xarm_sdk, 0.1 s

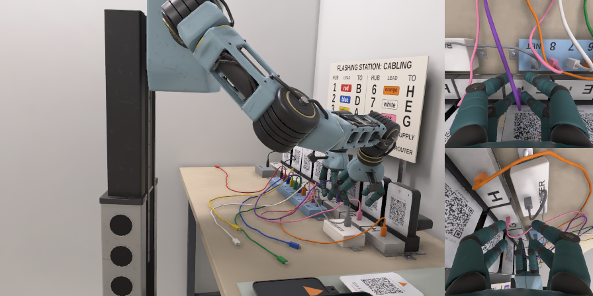R 498 -34 115, 2 50 -87, -100 4 0, 39, tips 19 -28 131, 19 28 131, -19 28 131, -19 -27 131. L 479 109 76, -1 0 -100, -21 98 0, 17, tips 19 16 131, 19 -17 131, -19 -8 131, -19 9 131. Base. Camera 148 -995 407, -1 98 -18, 100 2 3
right.set_servo_cartesian([498.3, -33.6, 114.9, 179.8, 29.8, -92.7])
right.set_gripper_position(298)
right.move_thumb(18.6, -27.6, 131.3)
right.move_index(18.6, 27.7, 131.1)
right.move_middle(-18.6, 27.5, 130.9)
right.move_ring(-18.6, -27.3, 131.1)
left.set_servo_cartesian([478.8, 109.1, 76.4, 179.8, -0.4, -167.8])
left.set_gripper_position(127)
left.move_thumb(18.8, 15.8, 131.0)
left.move_index(18.6, -17.0, 130.9)
left.move_middle(-18.6, -7.9, 131.2)
left.move_ring(-18.6, 9.5, 131.0)
base.move(0.0, 0.0, 0.0)

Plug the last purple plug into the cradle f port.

right.set_servo_cartesian([498.3, -33.5, 114.8, 179.8, 29.8, -92.7])
right.move_thumb(18.6, -27.9, 131.3)
right.move_index(18.6, 27.8, 131.0)
right.move_middle(-18.6, 26.7, 130.7)
right.move_ring(-18.6, -26.5, 130.6)
left.set_servo_cartesian([482.1, 112.7, 75.6, 180.5, -3.0, -168.1])
left.move_index(18.6, -16.9, 131.0)
left.move_middle(-18.6, 29.0, 103.2)
left.move_ring(-18.6, -27.2, 104.2)
base.move(0.1, 0.1, 0.0)
